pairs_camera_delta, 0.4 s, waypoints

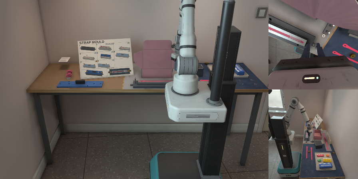R 320 -153 1885, -1 88 47, 87 -22 44, 24. Base. Camera 839, -1 -89 -45

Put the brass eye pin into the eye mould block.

position x=+56 y=-27 z=+26 rotation rx=+4.3 ry=-31.0 rz=-11.3 | base forward=+0 left=+0 turn_left=+0.0
